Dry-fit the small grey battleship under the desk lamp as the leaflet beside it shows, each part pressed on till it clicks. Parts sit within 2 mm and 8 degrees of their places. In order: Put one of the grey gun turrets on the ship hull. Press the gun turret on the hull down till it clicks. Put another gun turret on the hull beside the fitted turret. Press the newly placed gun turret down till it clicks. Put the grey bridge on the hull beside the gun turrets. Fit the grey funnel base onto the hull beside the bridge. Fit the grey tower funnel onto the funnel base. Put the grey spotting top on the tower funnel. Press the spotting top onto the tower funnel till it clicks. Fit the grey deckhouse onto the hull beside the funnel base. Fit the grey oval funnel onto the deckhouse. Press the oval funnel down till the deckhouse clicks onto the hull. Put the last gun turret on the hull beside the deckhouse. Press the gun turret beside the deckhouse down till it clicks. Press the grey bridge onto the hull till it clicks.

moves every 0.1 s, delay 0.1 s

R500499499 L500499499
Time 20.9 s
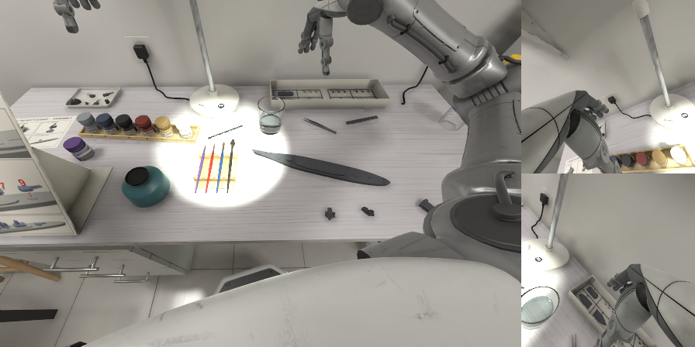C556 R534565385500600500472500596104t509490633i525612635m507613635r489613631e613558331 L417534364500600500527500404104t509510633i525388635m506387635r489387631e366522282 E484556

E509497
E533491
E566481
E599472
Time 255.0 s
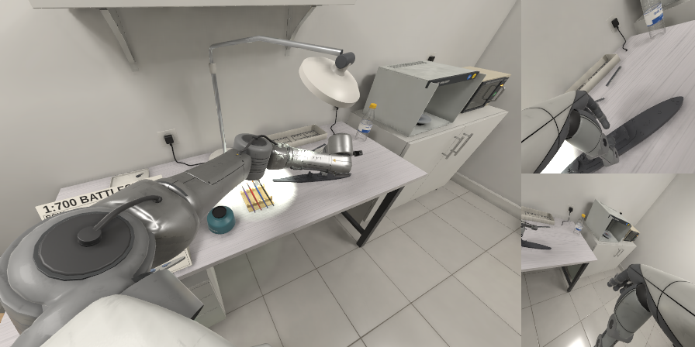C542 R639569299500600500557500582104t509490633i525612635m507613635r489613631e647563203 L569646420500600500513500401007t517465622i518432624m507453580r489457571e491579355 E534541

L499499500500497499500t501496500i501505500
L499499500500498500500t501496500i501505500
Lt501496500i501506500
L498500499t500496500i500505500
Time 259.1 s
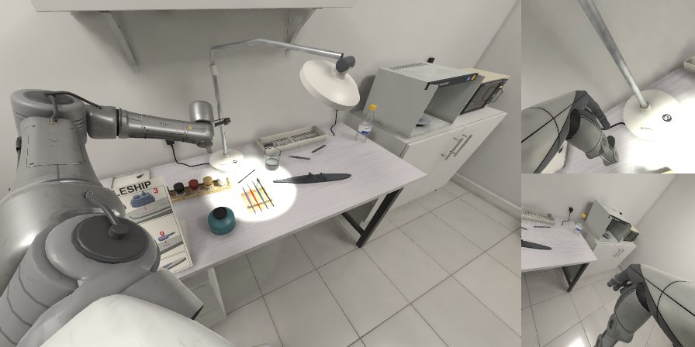C542 R639571299500600500557500582104t509490633i525612635m507613635r489613631e648564203 L439623428501600499550499413005t517465622i519434624m507453580r489457571e392546342 E534541

L437506504501493500500
L436506503500492501500
L437507500500492501500
L437508497501492500500
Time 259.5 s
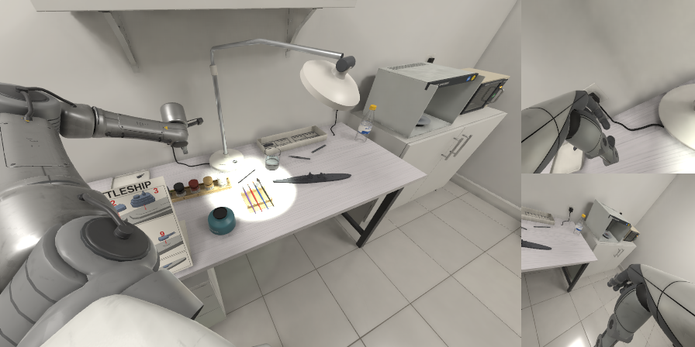C542 R639571299500600500557500582104t509490633i525612635m507613635r489613631e648564203 L408627431500600499561499420005t517465622i519434624m507453580r489457571e386541335 E534541

L438510494501492500500
L438511491501492501500
L439513488500492501500
L441515485500492500500
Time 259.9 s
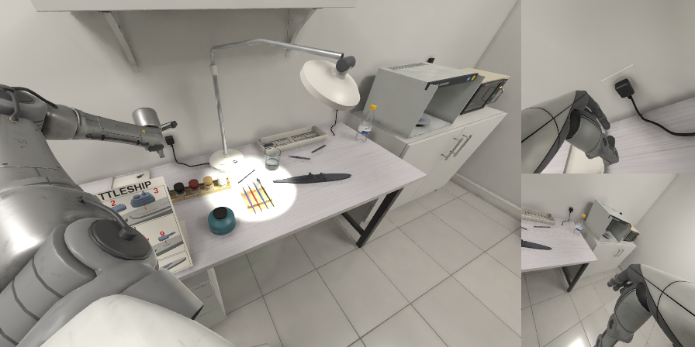C542 R639571299500600500557500582104t509490633i525612635m507613635r489613631e648564203 L384631429501600500568500427005t517465622i519434624m507453580r489457571e383540332 E534541

L444518482500492500500
L449520481501492501500e499506499
L460521482501494501500
L472519486500496501500
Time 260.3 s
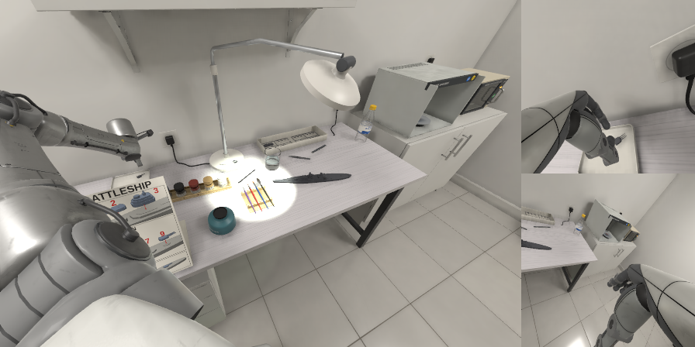C542 R639570299500600500557500582104t509490633i525612635m507613635r489613631e648563203 L359639423501600500577499436005t517465622i519434624m507453580r489457571e382540330 E534541

L484516490500497501500
L493513495
L498507497
hold
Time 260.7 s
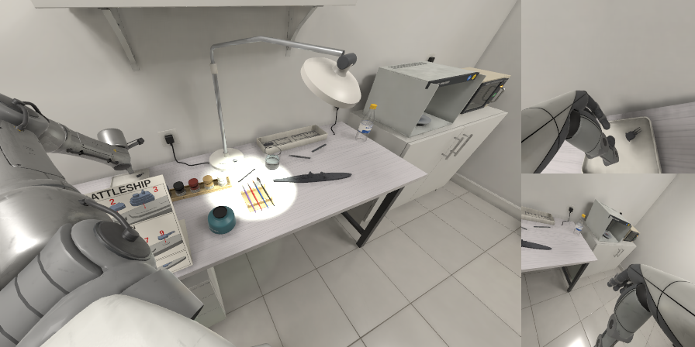C542 R639569299500600500557500582104t509490633i525612635m507613635r489613631e648563204 L351647419500600500579500439005t517465622i519434624m507453580r489457571e381544330 E534541

hold
hold
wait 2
L502498499
hold
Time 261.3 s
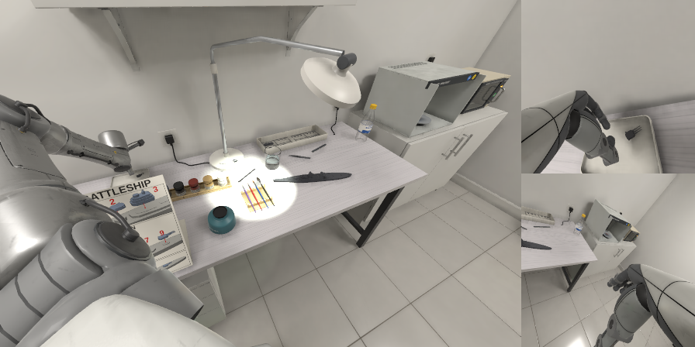C542 R639569299500600500557500582104t509490633i525612635m507613635r489613631e648563204 L351647419500600500579500439005t517465622i519434624m507453580r489457571e381544330 E534541

hold
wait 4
L503501501
L505504503500499500500
L506508506500498500500
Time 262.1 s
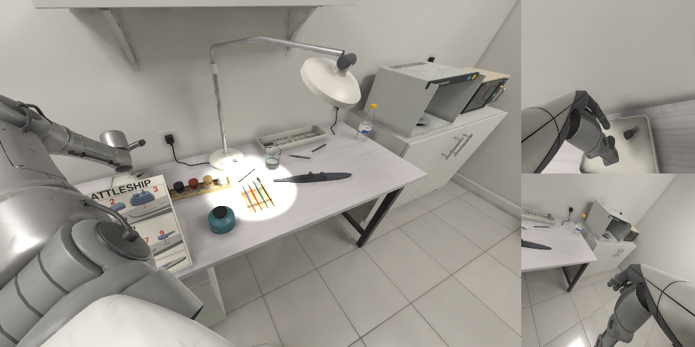C542 R639569299500600500557500582104t509490633i525612635m507613635r489613631e648563204 L352647419500600500579500439005t517465622i519434624m507453580r489457571e381544331 E534541

L506511508500498500500
L507512507500498500500
L506511505
L503510503
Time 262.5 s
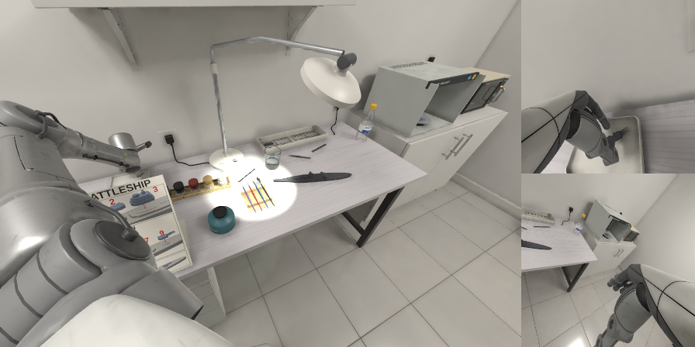C542 R639569299500600500557500582104t509490633i525612635m507613635r489613631e648563203 L355652423500600500581499442005t517465622i519434624m507453580r489457571e383550333 E534541

L502509500
L500506499
L500504499
hold
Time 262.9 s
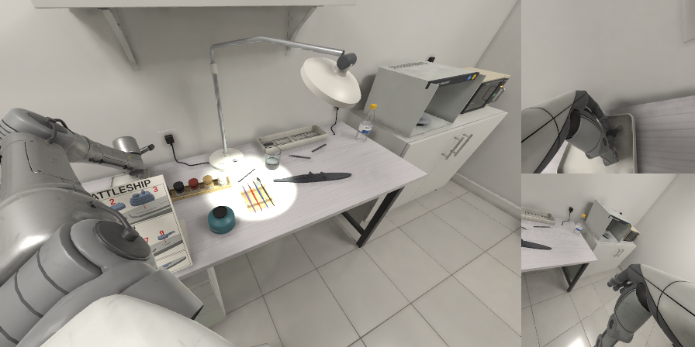C542 R639569299500600500557500582104t509490633i525612635m507613635r489613631e648563203 L355656423500600500581500442005t517465622i519434624m507453580r489457571e384554335 E534541

hold
Lt500499500i500501500
Lt501496500i500504500
hold
Lt501496500i501504500
Lt500500501i500501500
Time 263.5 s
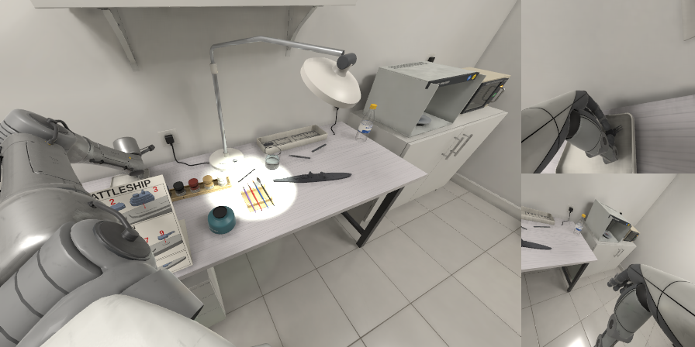C542 R639569299500600500557500582104t509490633i525612635m507613635r489613631e648563203 L355657423500600500581500442001t518462622i519436624m507453580r489457571e384555335 E534541

Lt500498499i500503499m500500499r500500499
Lm500500497r500500497
Lt500496499i500504499m500500496
Lr500500497
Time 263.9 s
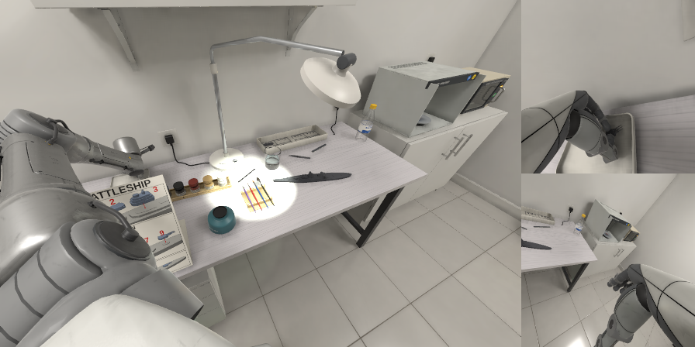C542 R639569299500600500557500582104t509490633i525612635m507613635r489613631e648563204 L355657423500600500581500442000t518462622i519437624m507453579r489457570e384555335 E534541

Lm500500497r500499497
hold
hold
L500498499
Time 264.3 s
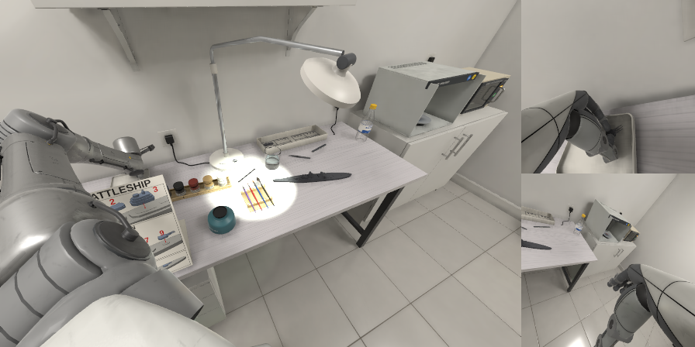C542 R639569299500600500557500582104t509490633i525612635m507613635r489613631e648563204 L355657424500600500581500442000t518461623i519437624m507453575r489456566e384555335 E534541

L500495499
L500491499
L501488498
L501486498
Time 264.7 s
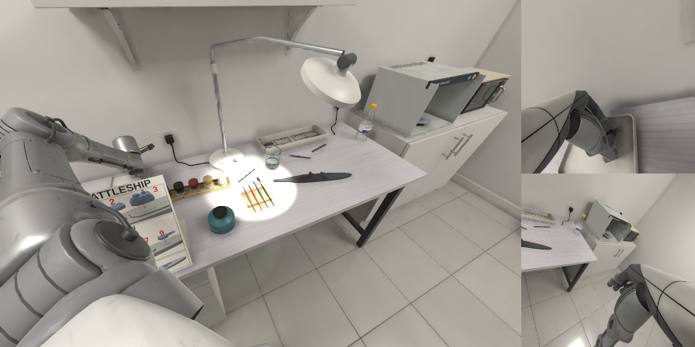C542 R639569299500600500557500582104t509490633i525612635m507613635r489613631e648563203 L355654423500600500581500442000t518461623i519438624m507453574r489456566e384552334 E534541

L500486499
L500489499
L501493499
L500495499
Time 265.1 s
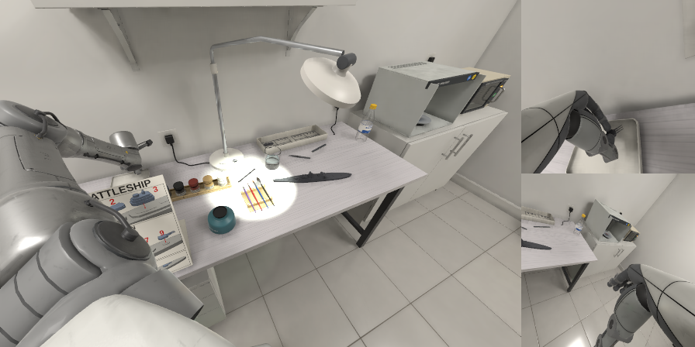C542 R639569299500600500557500582104t509490633i525612635m507613635r489613631e648563204 L355650423500600500581500442000t518461623i519438624m507453574r489456566e383550334 E534541

hold
hold
hold
L504489500500499500500
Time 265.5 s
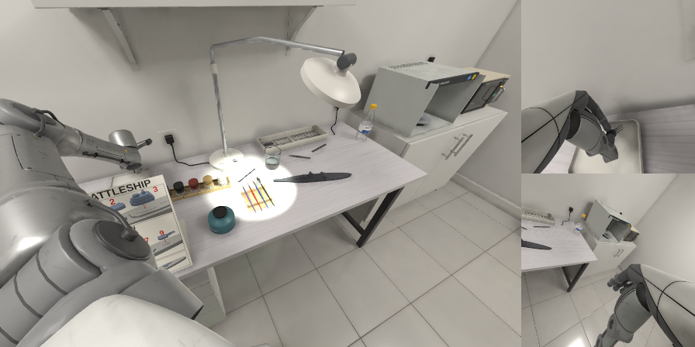C542 R639569299500600500557500582104t509490633i525612635m507613635r489613631e648563204 L355649423500600500581500442000t518461623i519438624m507453574r489456566e383549333 E534541

L510478501
L524472503
L538472505500499500500
L550476507
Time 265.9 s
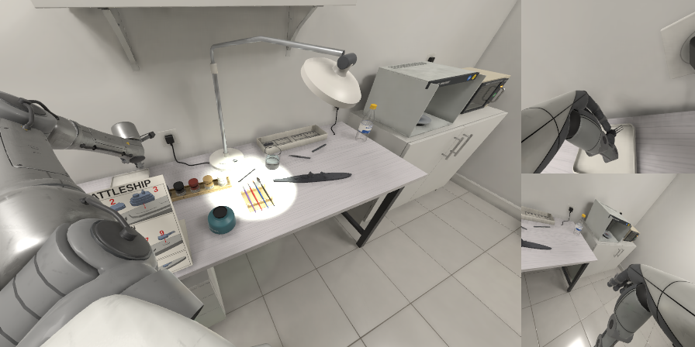C542 R639569299500600500557500582104t509490633i525612635m507613635r489613631e648563204 L362641425500600500582500443000t518461623i519438624m507453574r489456566e383544332 E534541

L558481507500499500500
L562486504500498500500
L563490501
L563493498499499499500e513507515
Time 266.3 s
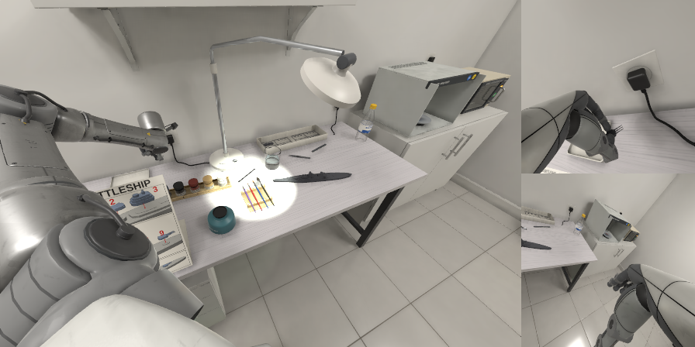C542 R639569299500600500557500582104t509490633i525612635m507613635r489613631e648563204 L390633427499600501583501445000t518461623i519438624m507453574r489456566e386543335 E534541

L564495496499498499500e515508516
L564496493
L562498491500498500500
L562499489
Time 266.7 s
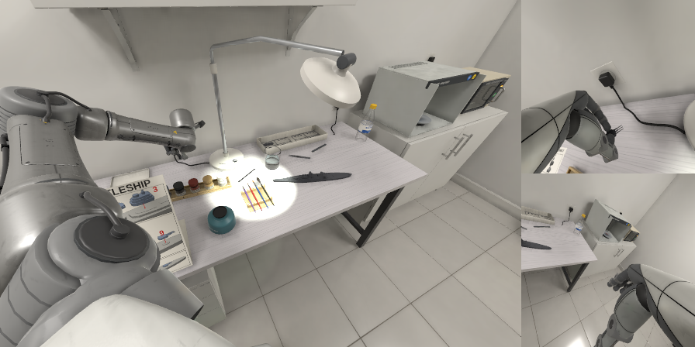C542 R639570299500600500557500582104t509490633i525612635m507613635r489613631e648563204 L414632425500600500585500447000t518461623i519438624m507453574r489456566e390545340 E534541

L562500487500499500500
L559501485499498500500
L555501484e525514519
L547500485500499499500e523510517
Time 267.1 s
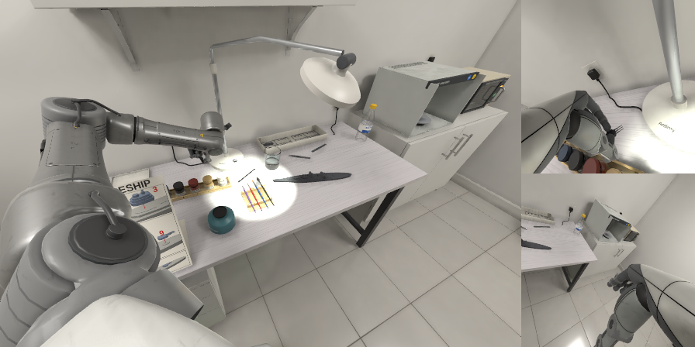C542 R639569299500600500557500582104t509490633i525612635m507613635r489613631e648563204 L440632420500600500586500449000t518461623i519438624m507453574r489456566e399552347 E534541

L537499487
L525499491
L516498494
L507499496
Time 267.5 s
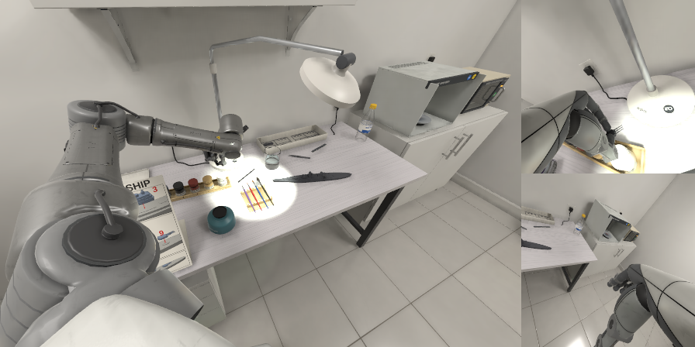C542 R639569299500600500557500582104t509490633i525612635m507613635r489613631e648563203 L455632415500600501586500450000t518461623i519438624m507453574r489456566e406556352 E534541

L502499498
hold
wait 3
L499500499
L499500499500499500500
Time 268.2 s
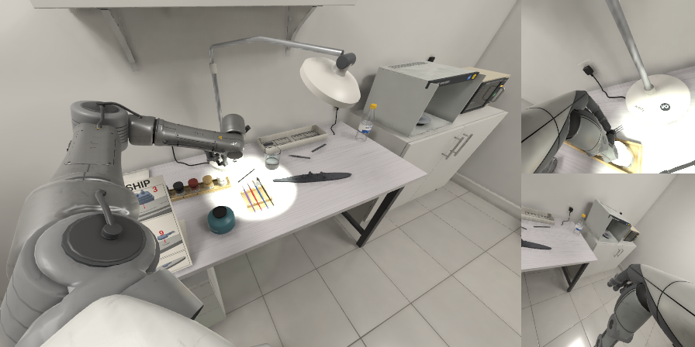C542 R639569299500600500557500582104t509490633i525612635m507613635r489613631e648563203 L456632415500600500586500449000t518461623i519438624m507453574r489456566e407556353 E534541

hold
L500499499500500500500
hold
B501500500
B508496500
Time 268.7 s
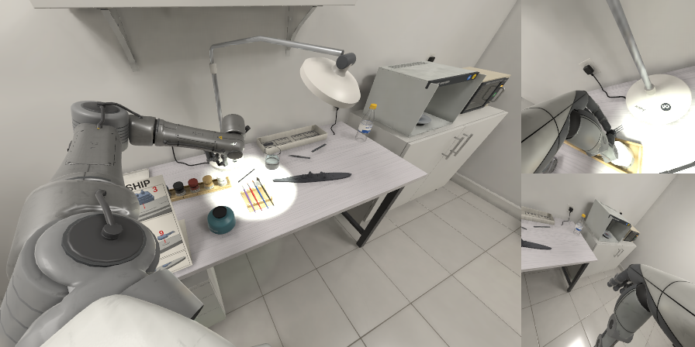C542 R639569299500600500557500582104t509490633i525612635m507613635r489613631e648563203 L456632415500600500587500450000t518461623i519438624m507453574r489456566e407556353 E534541

B520489499
B532482498
B539478498
B540477498
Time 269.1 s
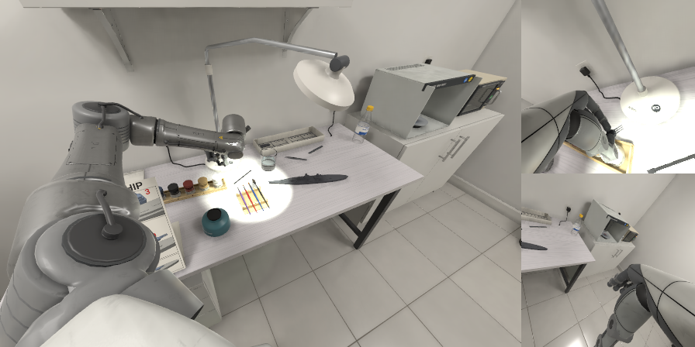C542 R640569299501600500557500582104t509490633i525612635m507613635r489613631e650563204 L457632415501600500587499450000t518461623i519438624m507453574r489456566e409557354 E535541

B534480498
B523487498
hold
hold
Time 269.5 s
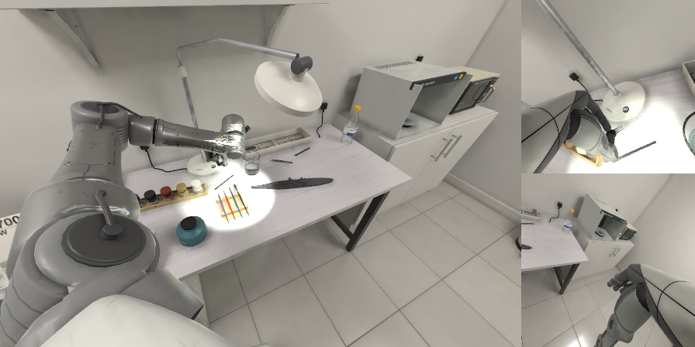C542 R638570298499600500557501582104t509490633i525612635m507613635r489613631e646563202 L455632414500600500587500450000t518461623i519438624m507453574r489456566e405556352 E534541

hold
hold
hold
hold
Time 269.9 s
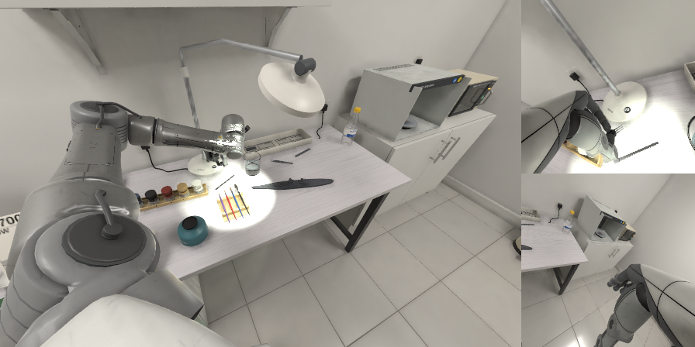C542 R639569299500600500557500582104t509490633i525612635m507613635r489613631e649563204 L456632415501600500587500450000t518461623i519438624m507453574r489456566e408556353 E534541

hold
hold
hold
hold
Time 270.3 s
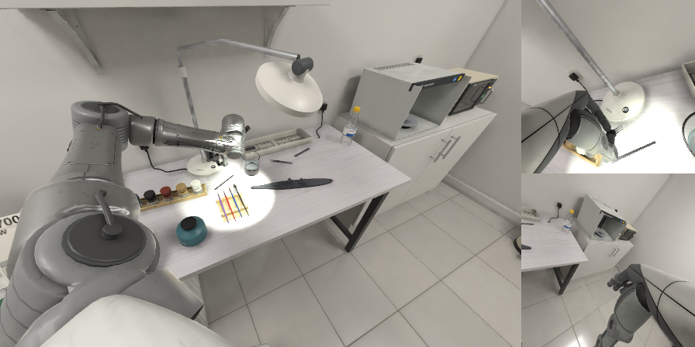C542 R639569299500600500557500582104t509490633i525612635m507613635r489613631e648563203 L456632415500600500587500450000t518461623i519438624m507453574r489456566e407556353 E534541

L510500495500503500500
L521501490500506500500
L535500486500509500500
L546498484500512500500
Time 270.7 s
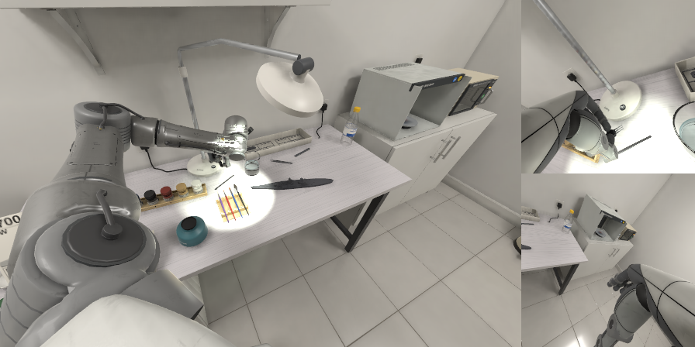C542 R639569299500600500557500582104t509490633i525612635m507613635r489613631e648563203 L462633412500600500583500445000t518461623i519438624m507453574r489456566e410558355 E534541

L555497485500514500500
L561498487500516500500e536512515
L563499491500516500500e540510515
L563499494500516500500e544511514
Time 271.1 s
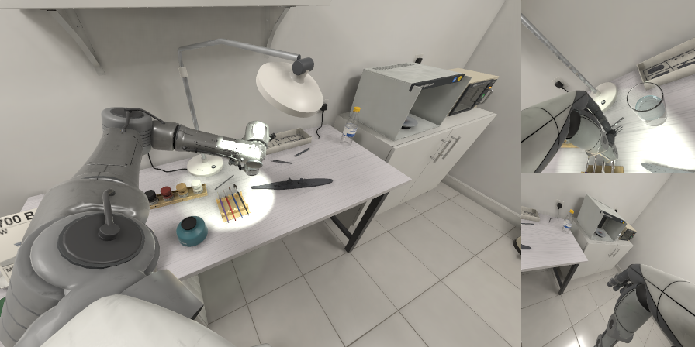C542 R639570299500600500557500582104t509490633i525612635m507613635r489613631e648563203 L483632407500600500572500430000t518461623i519438624m507453574r489456566e420562359 E534541

L562499498500516499500e543512511
L562500501500516499500e545511509
L563502503501515499500e548510507
L563504505501515499500e550509505
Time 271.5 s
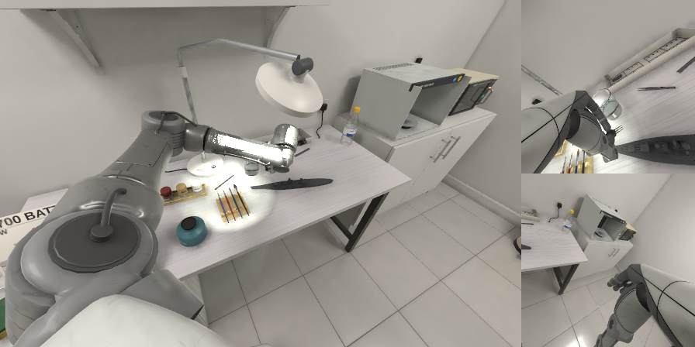C542 R639570299500600500557500582104t509490633i525612635m507613635r489613631e648563203 L510633406500600499553500415000t518461623i519438624m507453574r489456566e438566364 E534541

L562506506500515499500e550509502
L560508507500514499500e550509499
L557513507501513499500e551511496
L552518506501512499500e548512493
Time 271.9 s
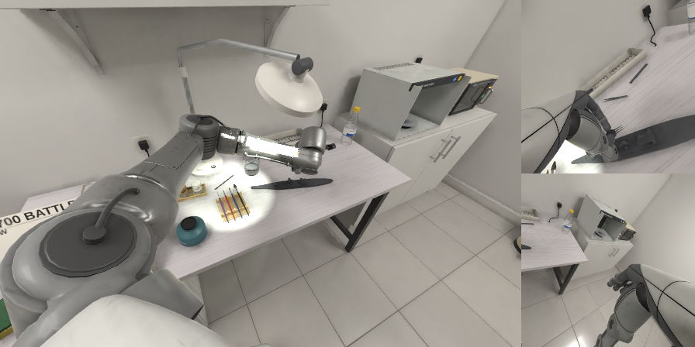C542 R639570299500600500557500582104t509490633i525612635m507613635r489613631e647563203 L538635408499600499533499406000t518461623i519438624m507453574r489456566e460570365 E534541

L540521504501510499500
L527523502501507499500
L513520501
L504515501501501498500
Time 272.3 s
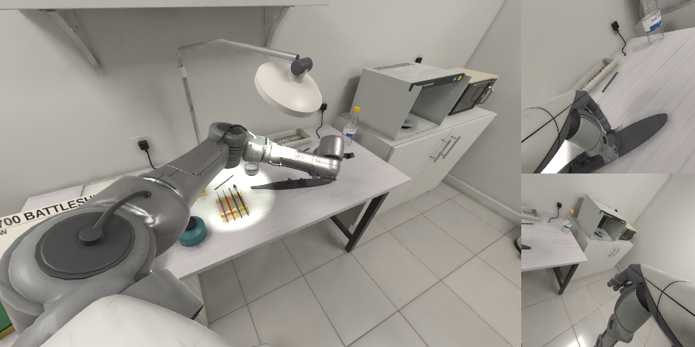C542 R639570299500600500557500582104t509490633i525612635m507613635r489613631e647563203 L556644410499600499519500402000t518461623i519438624m507453574r489456566e476575361 E534541

L499508501
hold
hold
hold
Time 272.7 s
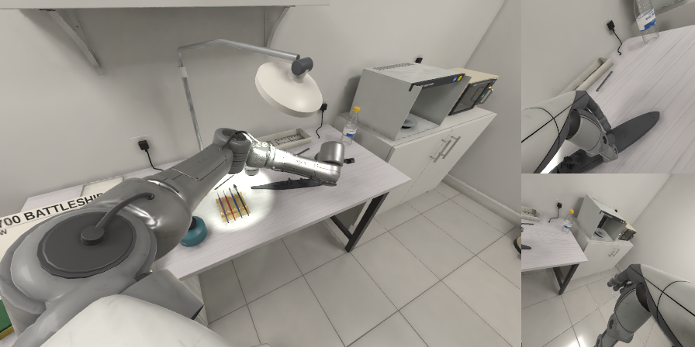C542 R639570299500600500557500582104t509490633i525612635m507613635r489613631e647563203 L558649410500600500518500402000t518461623i519438624m507453574r489456566e478578360 E534541

hold
L498499500
hold
L498499500
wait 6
L502501500
L504504501500499500500
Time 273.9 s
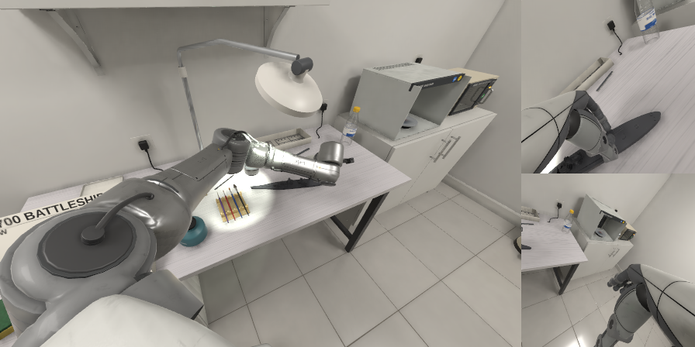C542 R639570299500600500557500582104t509490633i525612635m507613635r489613631e647563203 L558649411500600500518500402000t518461623i519438624m507453574r489456566e477578360 E534541

L506506501
L505507501500499500500
L502507501
L500506500
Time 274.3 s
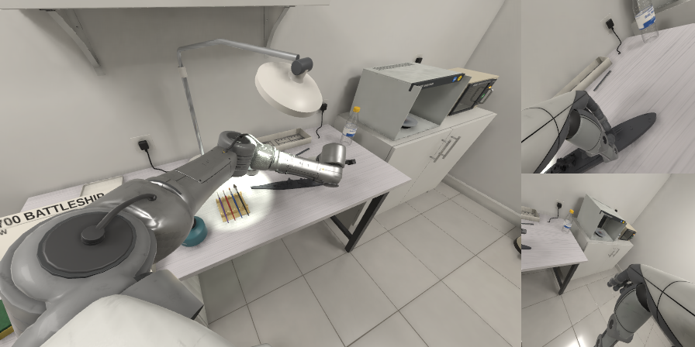C542 R639570299500600500557500582104t509490633i525612635m507613635r489613631e647563203 L560651411500600500519500402000t518461623i519438624m507453574r489456566e481579359 E534541

L499504500
L499502499
L499501499
L499501499
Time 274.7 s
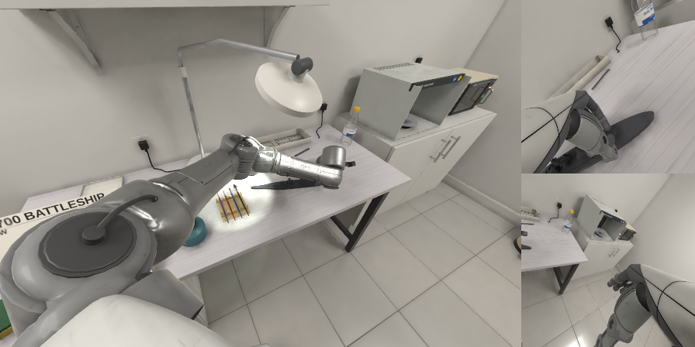C542 R639570299500600500557500582104t509490633i525612635m507613635r489613631e647563203 L561654411500600500519500402000t518461623i519438624m507453574r489456566e482581358 E534541

hold
hold
hold
Lt500499500i500502499
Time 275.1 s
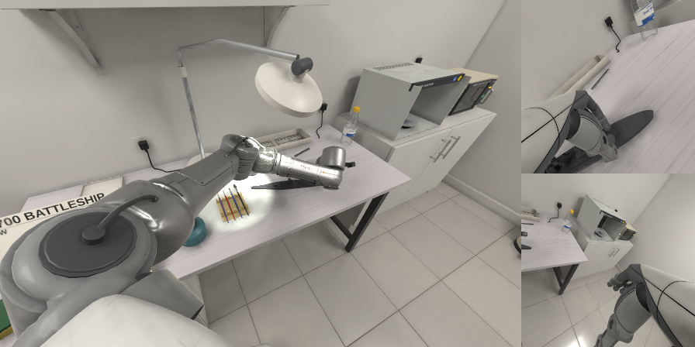C542 R639570299500600500557500582104t509490633i525612635m507613635r489613631e647563203 L561654411500600500519500402000t518461623i519438624m507453574r489456566e482581358 E534541

Lt500501500i500501500
Li500499500
hold
Lt500502500i500497500m500500502r500500501
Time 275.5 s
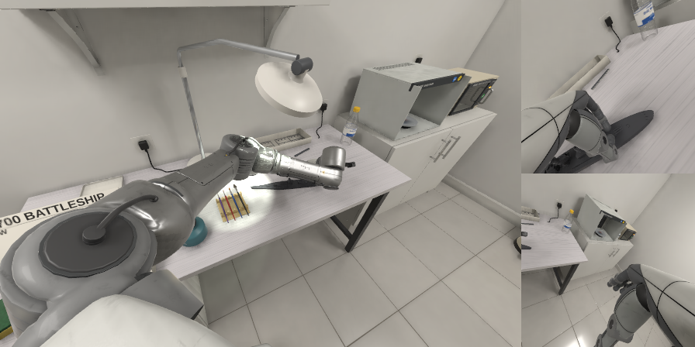C542 R639570299500600500557500582104t509490633i525612635m507613635r489613631e647563203 L561654411500600500519500402001t518462623i519437624m507453574r489456566e482581358 E534541

Lt499505500i499495500r500501503
Lm500500502r500501504
Lm499500502r500500504
Lm499500502
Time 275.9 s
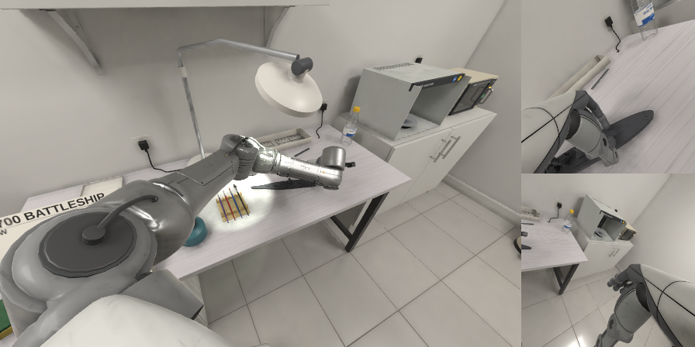C542 R639570299500600500557500582104t509490633i525612635m507613635r489613631e647563203 L561654411500600500519500402007t517466623i518433624m507453576r489457569e482581358 E534541

Li500500499m500500502r500500501
L498498499m500500502
L498495499m500500502
L499493500
L499492500
